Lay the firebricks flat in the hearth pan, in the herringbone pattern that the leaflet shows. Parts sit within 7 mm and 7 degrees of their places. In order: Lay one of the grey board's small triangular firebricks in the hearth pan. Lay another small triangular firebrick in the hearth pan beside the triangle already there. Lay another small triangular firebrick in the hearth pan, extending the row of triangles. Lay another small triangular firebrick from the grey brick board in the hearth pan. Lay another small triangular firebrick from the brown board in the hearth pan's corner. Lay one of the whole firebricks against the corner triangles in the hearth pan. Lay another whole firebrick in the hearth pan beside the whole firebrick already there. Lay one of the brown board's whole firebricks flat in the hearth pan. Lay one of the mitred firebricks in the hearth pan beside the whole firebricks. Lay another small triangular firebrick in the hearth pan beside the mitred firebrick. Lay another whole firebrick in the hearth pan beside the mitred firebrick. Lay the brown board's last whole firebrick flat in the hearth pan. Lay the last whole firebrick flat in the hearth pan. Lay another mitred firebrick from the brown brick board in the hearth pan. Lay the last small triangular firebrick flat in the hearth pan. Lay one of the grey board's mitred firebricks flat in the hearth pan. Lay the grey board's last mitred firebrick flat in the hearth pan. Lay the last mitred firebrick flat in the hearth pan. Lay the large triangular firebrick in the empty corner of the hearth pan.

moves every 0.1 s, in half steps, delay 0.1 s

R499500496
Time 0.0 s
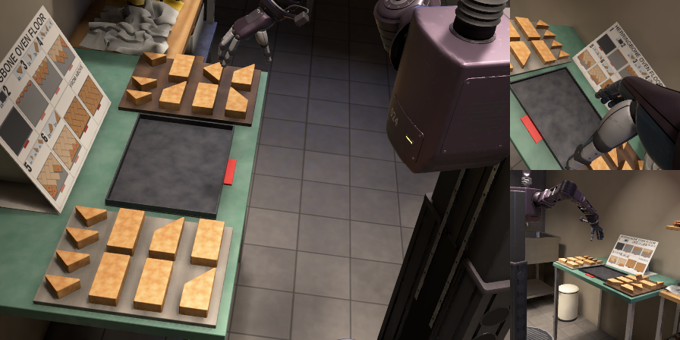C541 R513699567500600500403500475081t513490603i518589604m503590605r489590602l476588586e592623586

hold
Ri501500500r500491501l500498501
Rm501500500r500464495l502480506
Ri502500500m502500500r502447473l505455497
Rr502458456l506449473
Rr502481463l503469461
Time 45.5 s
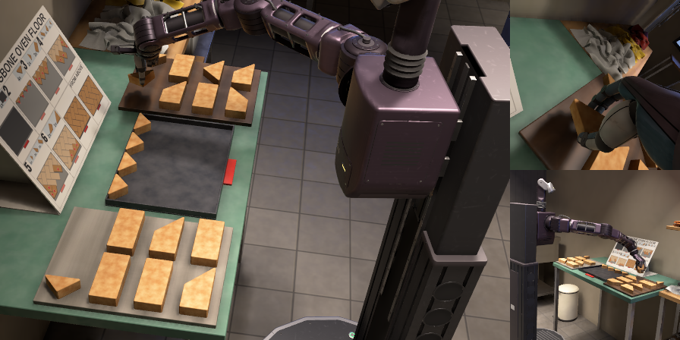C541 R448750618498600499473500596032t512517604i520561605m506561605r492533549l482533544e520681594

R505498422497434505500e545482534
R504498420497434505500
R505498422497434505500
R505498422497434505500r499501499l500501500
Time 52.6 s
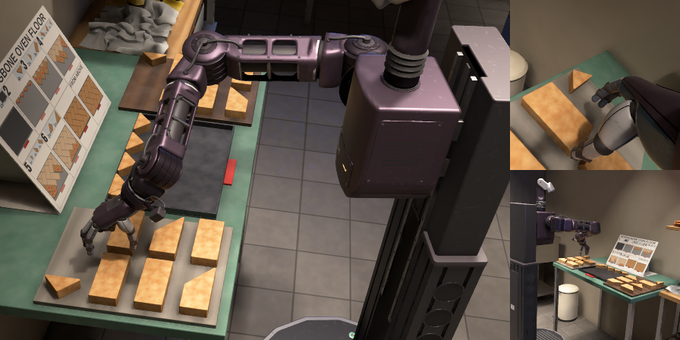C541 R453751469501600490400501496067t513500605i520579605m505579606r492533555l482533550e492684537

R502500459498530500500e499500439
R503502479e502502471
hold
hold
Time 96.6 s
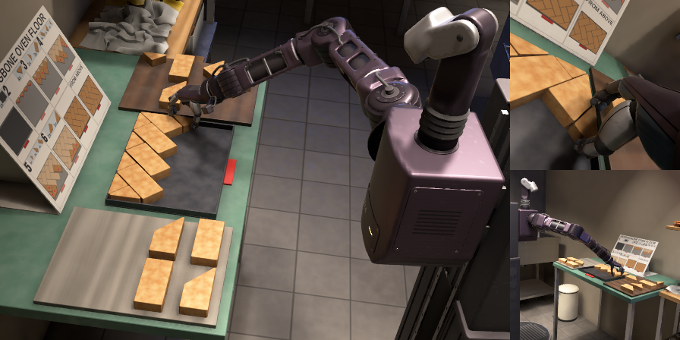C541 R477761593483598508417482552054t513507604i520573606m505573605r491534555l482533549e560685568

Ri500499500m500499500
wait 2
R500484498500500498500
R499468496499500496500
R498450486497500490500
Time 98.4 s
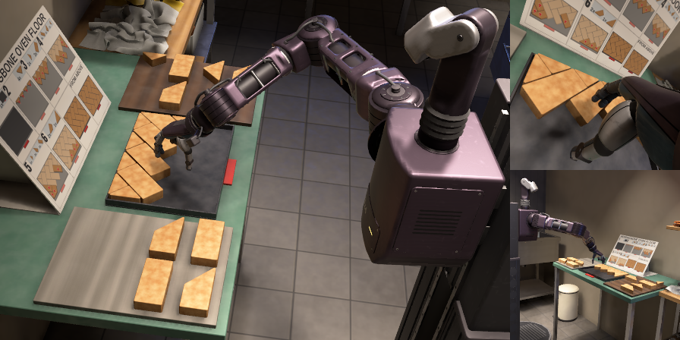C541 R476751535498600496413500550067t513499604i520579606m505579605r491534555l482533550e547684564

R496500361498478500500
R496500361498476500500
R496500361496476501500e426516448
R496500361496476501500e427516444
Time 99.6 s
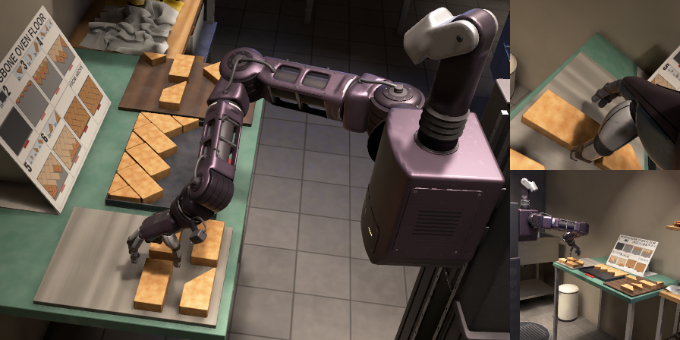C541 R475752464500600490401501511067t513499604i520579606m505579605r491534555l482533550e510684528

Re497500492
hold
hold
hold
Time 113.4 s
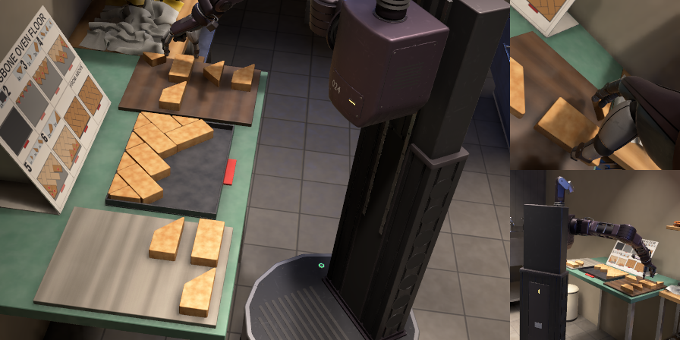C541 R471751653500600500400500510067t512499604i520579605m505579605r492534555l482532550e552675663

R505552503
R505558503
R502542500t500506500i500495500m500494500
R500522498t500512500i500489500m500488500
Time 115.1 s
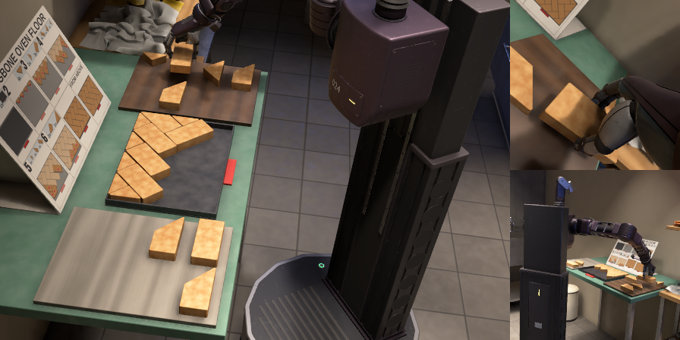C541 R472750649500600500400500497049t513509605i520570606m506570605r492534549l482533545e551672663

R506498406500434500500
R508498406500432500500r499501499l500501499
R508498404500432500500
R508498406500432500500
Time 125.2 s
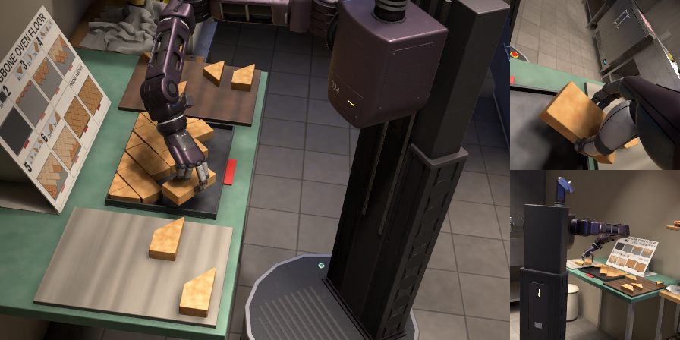C541 R484750529494600495568500426049t512508605i520570605m506570605r492535548l482534543e484682609

R477514574498508502500e525504563
R485514549500502502500r499501499e515502534
R493510523
hold
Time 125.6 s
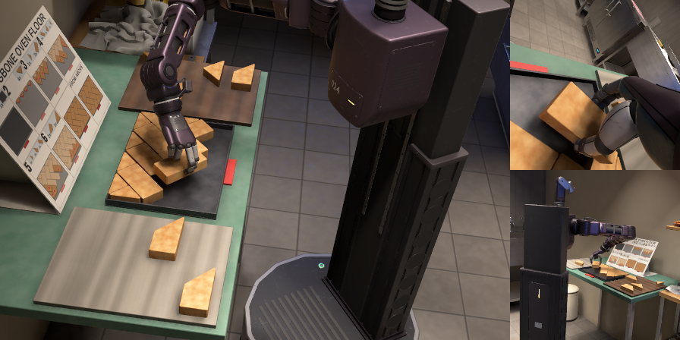C541 R480753542492599494563501423049t512508605i520570605m506570605r491536547l482535542e487682618

hold
R502498500500500500500
hold
hold
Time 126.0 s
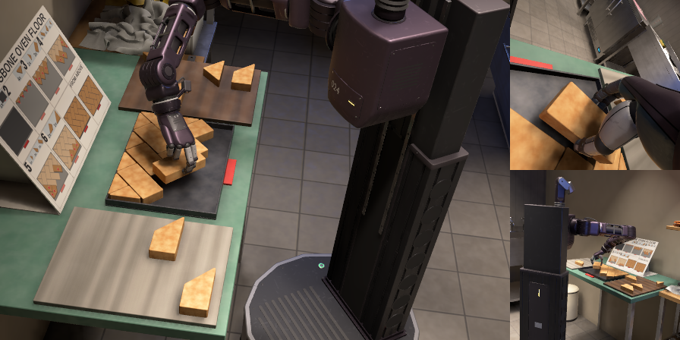C541 R479753543492599494563501423049t512508605i520570605m506570605r491536547l482535542e487682618

R504516497500502500500
R505532495
R505534495500502498500
R502522498500502500500
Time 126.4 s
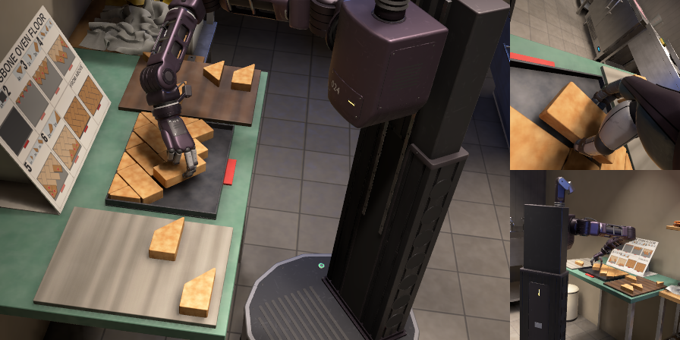C541 R480758542492600494563500422049t512508605i520570605m506570605r491536547l482535542e487685617

R498512498507502505500t502522497m499488498
R495508497514500512500
R499506494521500517500
R501508494523500519500t501517498i499492499m499490498e485474470
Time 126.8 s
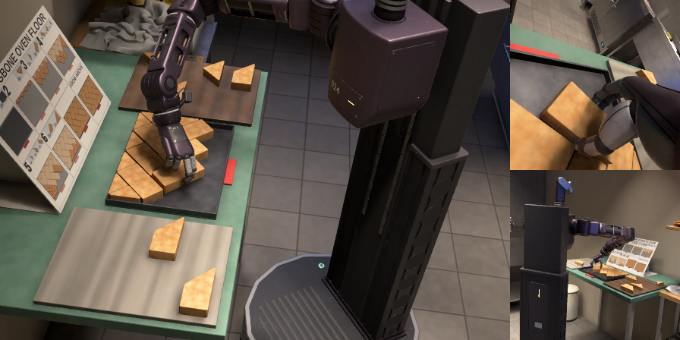C541 R479760542486599501562509422049t512508605i520570605m505570606r491536547l482535542e486684614

R504506497516500514500t500506500i500497500m500497500e488476473
Rt500499500i500501500m500501500
R502498500502500502500t500497500i500503500m500503500
Rt500495500i500504500m500504500
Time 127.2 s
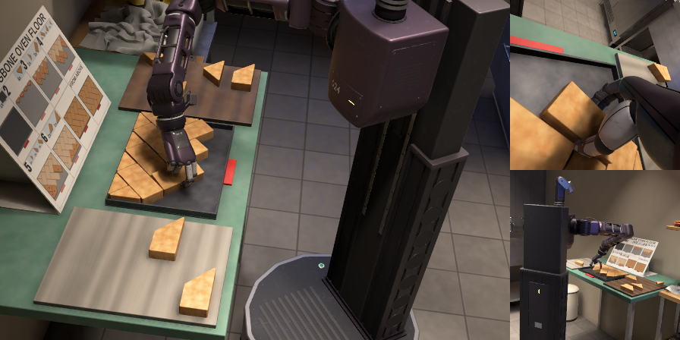C541 R479761542480598508561519423053t512506605i520571605m505572606r491536547l482535542e484681610

Rt500496500i500505500m500505500r500499501l500500501
Rl500499503
Rr500500504l501498505
R502500500r500499504l501499503
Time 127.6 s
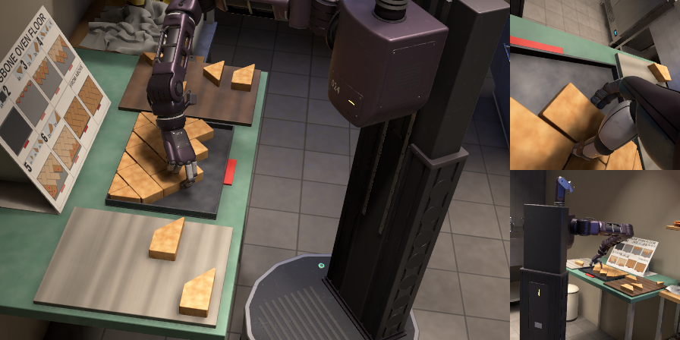C541 R479761542480598509561519423061t512503605i521576605m505576606r491535548l482534545e484681610

Rr500499506
Rl500500501
Rr500500504
Ri499500500r500500502l500500501
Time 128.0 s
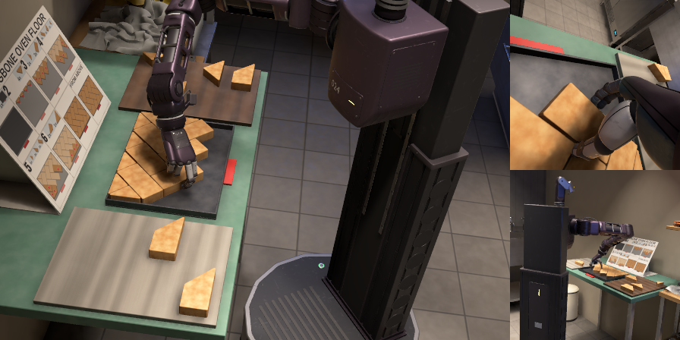C541 R479761542480598508561519423061t512502605i521576605m505576606r491534554l482533547e484681610

Rl500500501
R502490500l500500501
R502476500500500498500l501500501
R500458502497504492500l501500501
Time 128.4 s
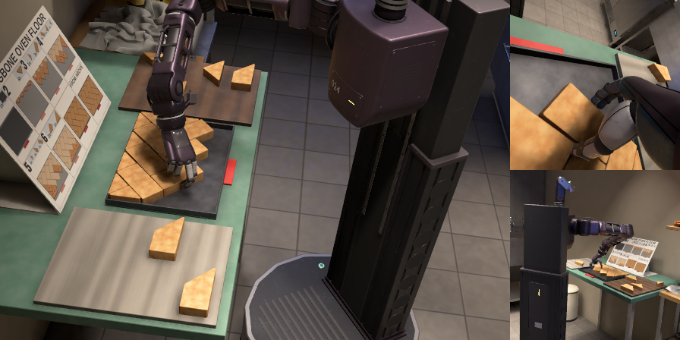C541 R479760542481598508561519423061t512502605i520576605m505576606r491534555l482533548e484680611

R498444510492512485500
R496448527487524480500t500497500i500503500m500503500l500500501
R493466546484538476500
R493486560487550478500
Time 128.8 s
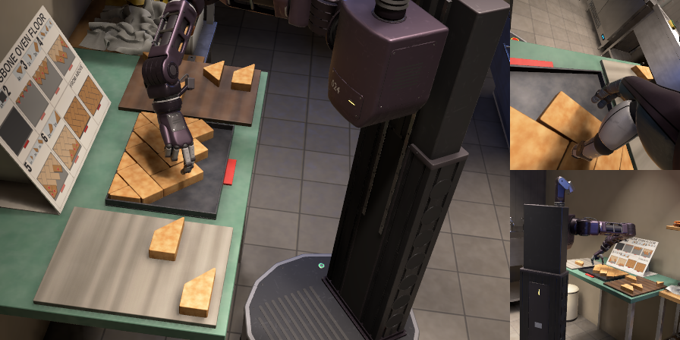C541 R478751546493600503551507415066t512500605i520579605m505578606r491534556l482533549e488679620

R492496566490558485500
R494500570495562495500
R494500572500564498500
R494500572500566500500
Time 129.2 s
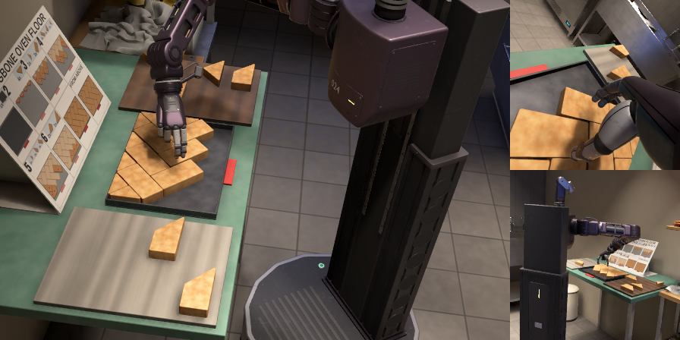C541 R476751561500600500510500400067t512499605i520579605m505579606r491534556l482533550e498679635

R492500572500564500500
R492500572500564500500
R492498572500564500500
R492498572500564500500
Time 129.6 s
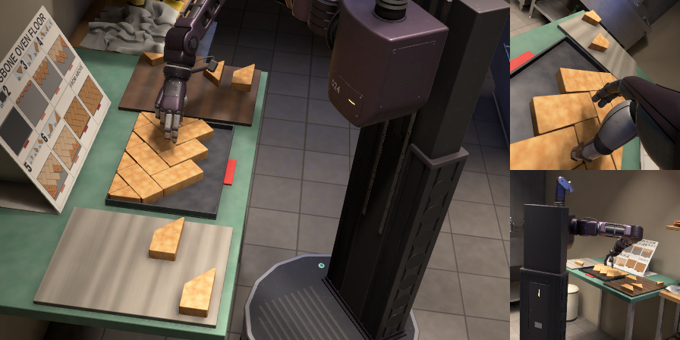C541 R474751573500600500474500404067t512499605i520579605m505579606r491534556l482533550e510679647

R492500572500564500500
R492500572500564500500
R492500572500564500500e561504531
R492500572500564500500e561508527
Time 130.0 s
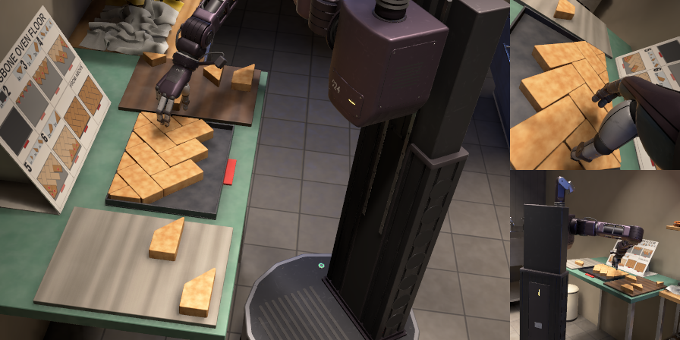C541 R473751587500600500437499422067t512499605i520579605m505579606r491534556l482533550e522679654

R492500572500566500500e558510524
R492500570500566500500e551512519
R492500570500564500500e547512515
R490500572500564500500e542514512
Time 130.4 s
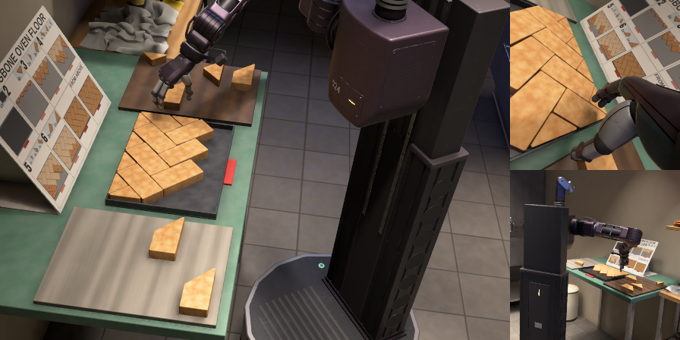C541 R471751601500600499411499455067t512499605i520579605m505579606r491534556l482533550e532681659

R490498572502564500500e538514511
R492500568502562500500
R493500564502560500500
R494500553500550500500
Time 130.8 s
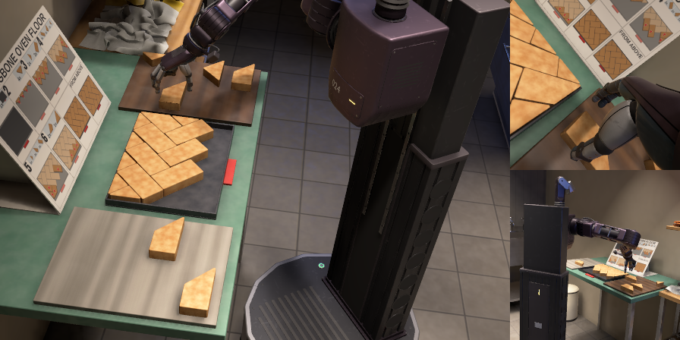C541 R469751614500600500400500493067t512499605i520579605m505579606r491534556l482533550e538683660

R495500537500534500500
R497500521500520500500
R499500508
hold
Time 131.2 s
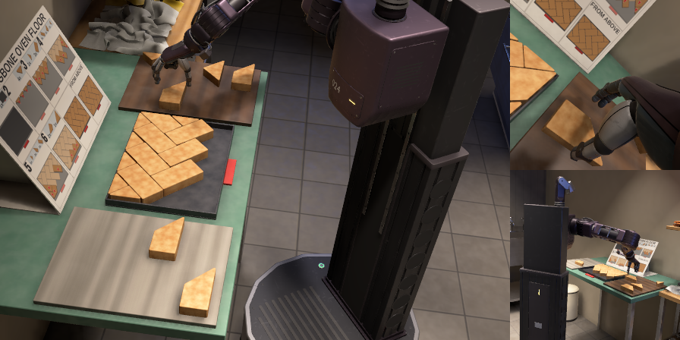C541 R468751619500600499401500510067t512499605i520579605m505579606r491534556l482533550e539684660

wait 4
R499498496
hold
hold
R499500496
hold
hold
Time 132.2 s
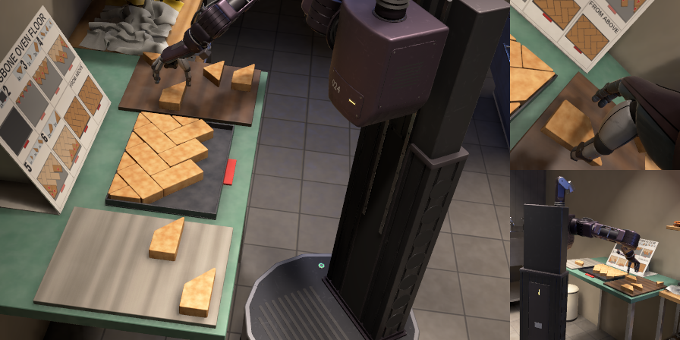C541 R468751619500600499401500510067t512499605i520579605m505579606r491534556l482533550e539684660

R500526498502500500500e477486495
R500552498e460478492
R499558496e454480489
R499542496t500504500i500495500m500495500
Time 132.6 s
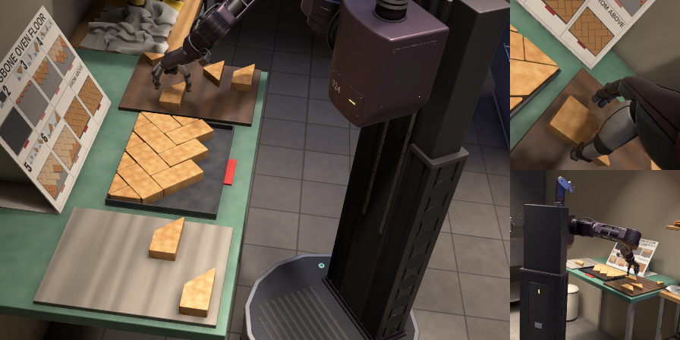C541 R468758619500600500401500510067t512499605i520579605m505579606r491534556l482533550e533681659

R500522498t500510500i500489500m500489500
Rt500510500i500489500m500489500
Rt500509500i500490500
R502500498t501500500i500499500m500499499
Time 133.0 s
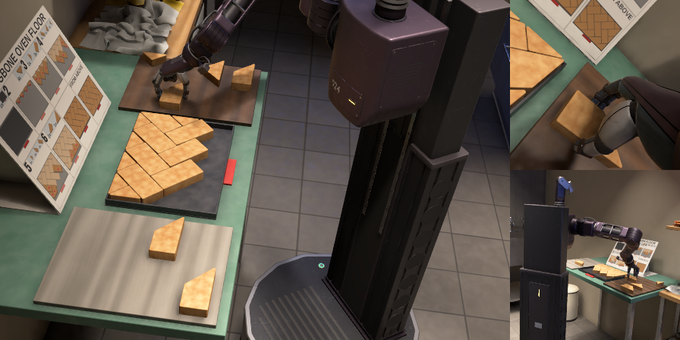C541 R468761619500600500401500510052t513506605i520570606m506571605r491534556l482533550e531681658

Rt501508500i500497500m500496499r500500498l501500499
Rt501516498i499494499m500492498l501500498
Rt501518498i499492499m500491498r500500497
R502496498t501518498i499490499m499489498l500500498
R500484498t501518498i500489499r500500498l500500498
R500466498r500500498e513488506
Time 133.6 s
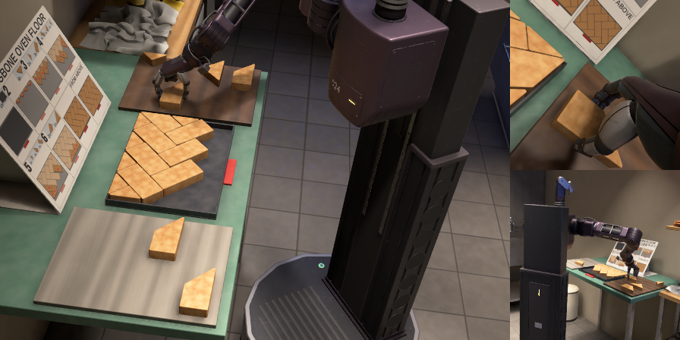C541 R468761619500600500401500510050t513508605i519570605m505570605r492534553l482533547e532681659

R501448496500498500500r500500498l500501498
R502440490500494500500
R502454473500484500500i499490499m500490498r500500498l500501498
R503474455500470500500
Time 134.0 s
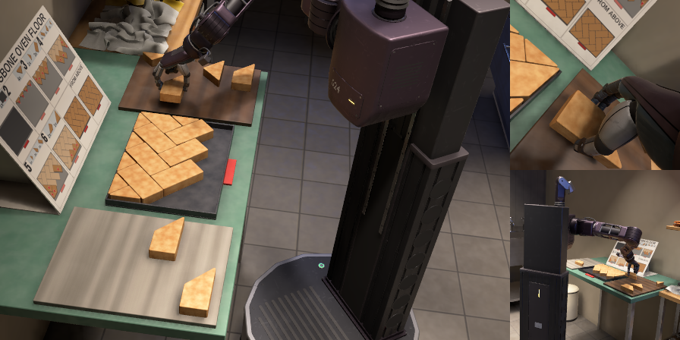C541 R468752618500600500400500508050t513507605i520569605m505569605r492534550l482534545e535678660

R506492432500454500500r500501498l500501498
R510498418502442500500
R511498407500434500500
R512498405500432500500
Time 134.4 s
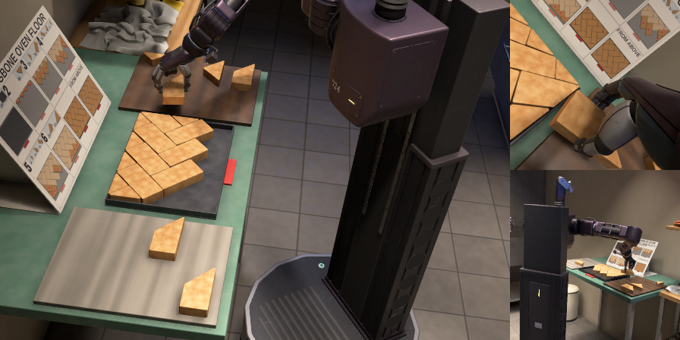C541 R470750606500600501403500478050t513507605i520569605m505569605r492534548l482535543e530678658

R510498405500432500500r500501499
R512500403500432500500
R512498403500432500500
R512498403500432498500
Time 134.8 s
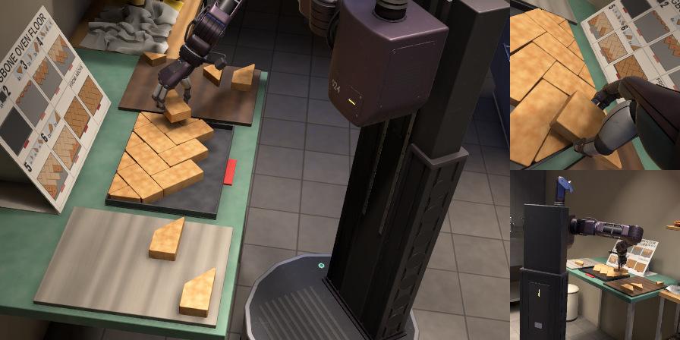C541 R472750588500600501421500438050t513507605i520569605m505569605r492535547l482535543e521678654

R512498405500432498500
R510498405500432500500
R512498405498432500500
R512498403498432500500e426504438
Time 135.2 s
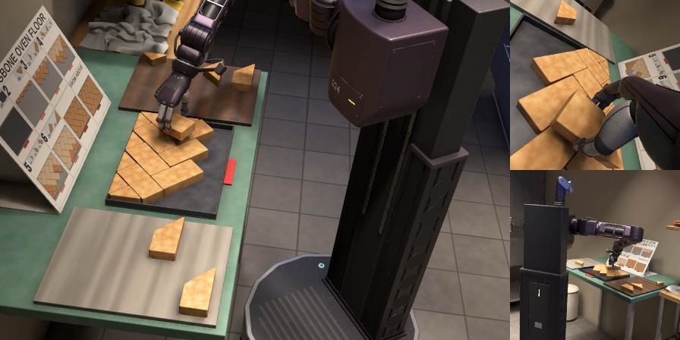C541 R474750571500600501455501411050t513507605i520569605m505569605r492535547l482535543e508680645

R512498403500432500500e425498430
R510498405500432502500
R512498405500432500500
R512498405500434500500
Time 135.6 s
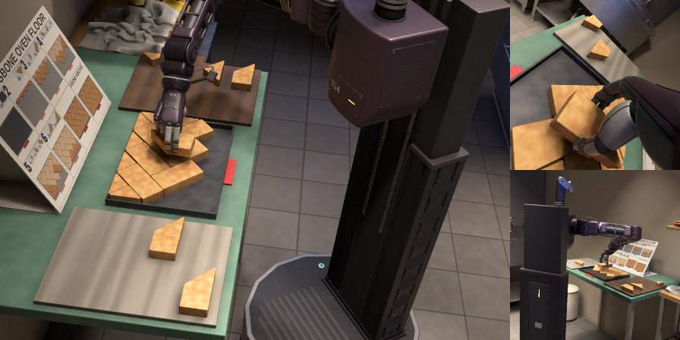C541 R476750553500600501497501400050t513507605i520569605m505569605r492535547l482535543e495681631

R514498405500432500500
R513498407500434500500
R513502411500436500500
R512508419498442500500t500519497r500501499
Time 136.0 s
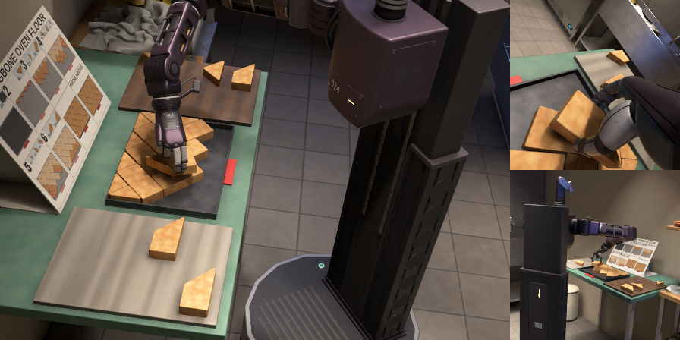C541 R478750536500600501540501408050t513507605i520569605m505569605r492535547l482535543e485684612

R509514438498456502500e478520422
R506516461498472502500e488514447
R505510481500486502500e494504471
R505502493
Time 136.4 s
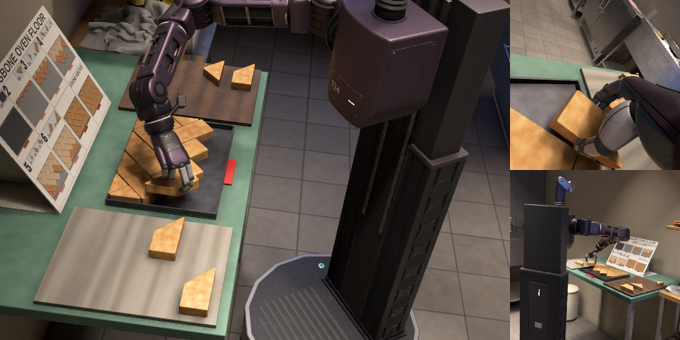C541 R480753525500600500562500422050t512507604i520569605m505569605r492536547l482535543e482687601

hold
hold
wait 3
R502496502
hold
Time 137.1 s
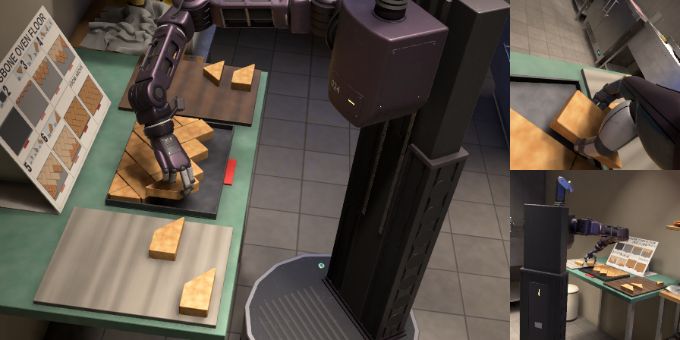C541 R480754525500600500563500423050t512507604i520569605m505569605r492536547l482535543e482687600

hold
R504498499
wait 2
R504506499498500500500
R506516499496502501500
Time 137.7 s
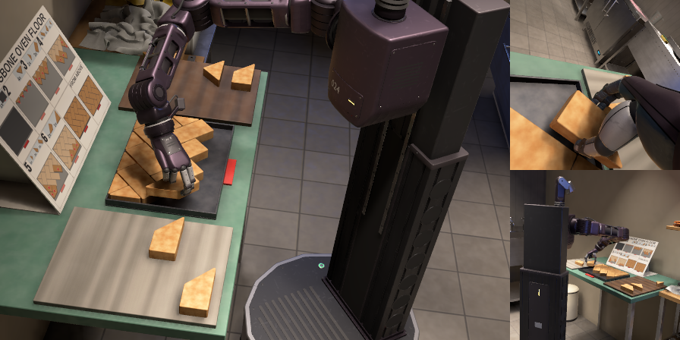C541 R480754525500600500563500422050t512507604i520569605m505569605r492536547l482535543e482687601

R506522499
R506522499
R504516499
R502512498
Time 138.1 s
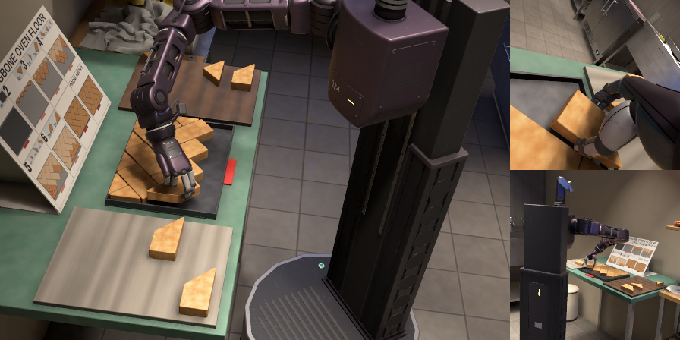C541 R481758525500600499562499422050t512507604i520569605m505569605r492536547l482535543e483690601

R499508496508500501500
R497506494516500500500
R497506492524500498500
R497506494528500498500t501514499i499493500m500492499
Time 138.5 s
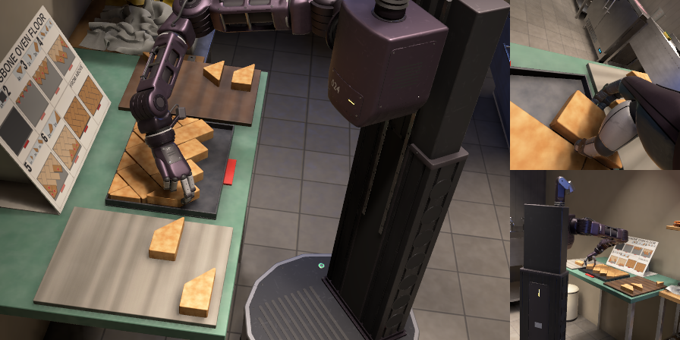C541 R480760525500600505562504422050t512507604i520569605m505569605r492536547l482535543e482690596

R499504496520500499500t500505500i500498500m500497500
Rt500499500i500501500m500501500
R504498499502500500500t500497500i500503500m500503500
Rt500495500i500505500m500505500
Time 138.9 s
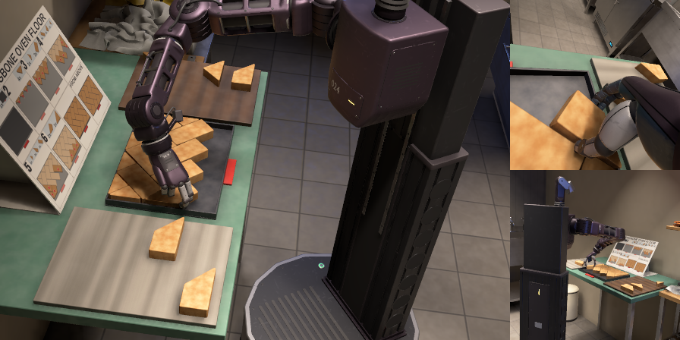C541 R480761525501599516563512423053t512506604i520571605m505571606r492536547l482535543e481689592

Ri500505500m500505500r500499504l500499503
Rt501498500r500499503
Rr500498506l501498505
Rr500500503l500500503
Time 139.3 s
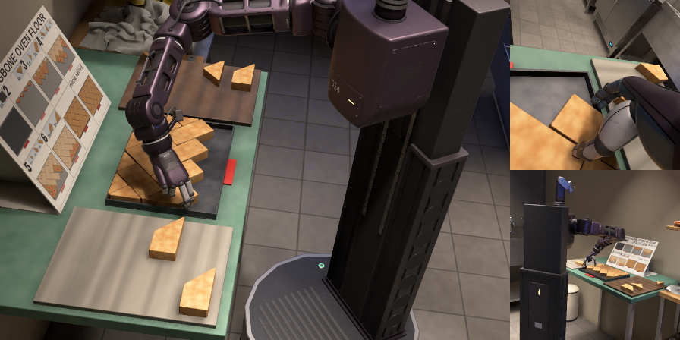C541 R480761525501599516563512423061t512502604i520576605m505576606r492535550l482534545e481689592

Rr500500503l500500502
Rr500500502l500500501
Rl500500501
Rl500500501
Rr500500501
R502492500r500499501l501499501
R502478500498500500500l501499501
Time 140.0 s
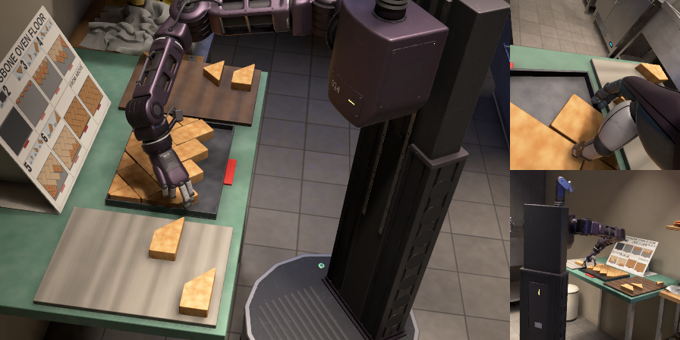C541 R480761525501599516563512423061t513502604i520576605m505576605r492534555l482534549e481689592

R501460506494504501500e500478526
R499446518488510502500e504472554
R494450541482522503500t500501500i500499500m500499500e513474585
R488470569478536503500e527484615
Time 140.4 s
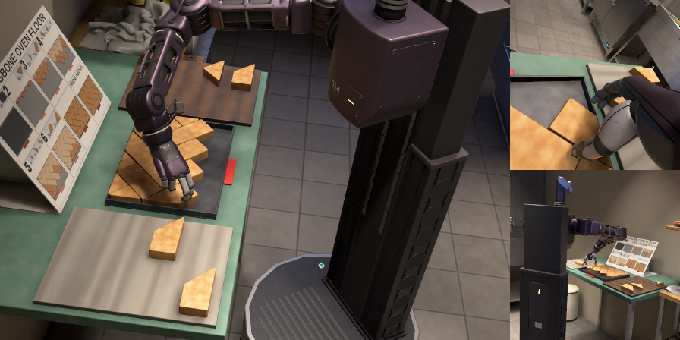C541 R479753526501599511560508420061t513502604i520576605m505576605r492533555l482533550e482685600

R483488591482548505500e542486631
R483498606488558504500e551486626
R482498610496562503500
R480498612498564500500
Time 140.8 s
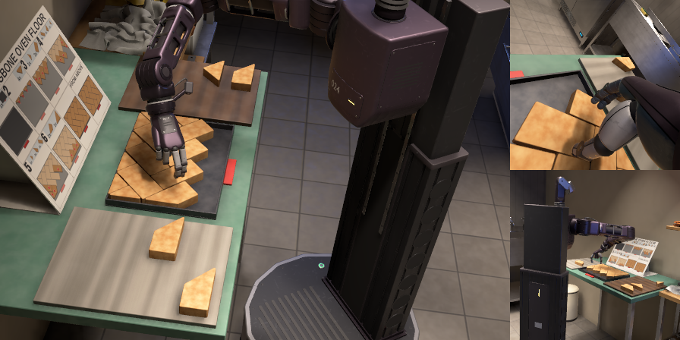C541 R476751543500600500531500405060t513503604i520575605m505575606r492533555l482533550e490682624

R478498612500564500500
R478500612500564500500
R478500612500564500500
R478500610500564500500
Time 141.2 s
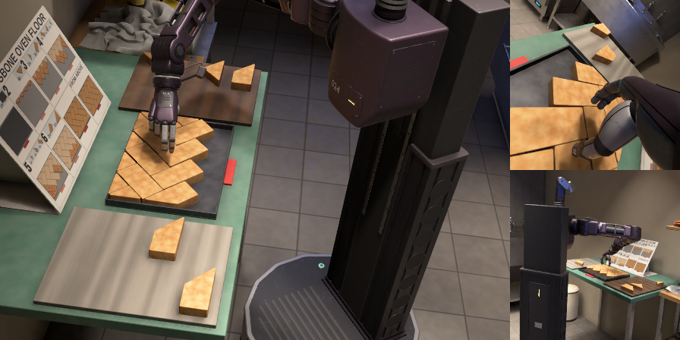C541 R470751567500600500485500401060t513503604i520575605m505575606r492533555l482533550e504680642

R478500610500564500500
R478500610500564500500
R478500610500564500500
R478500612502564500500
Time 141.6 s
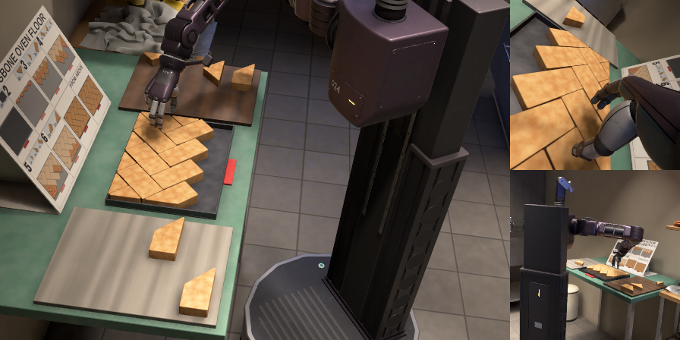C541 R466751585500600499451499413060t513503604i520575605m505575606r492533555l482533550e518679652

R478498610502564500500
R478498610502564500500e558498526
R478500610500566500500
R478500612500566500500
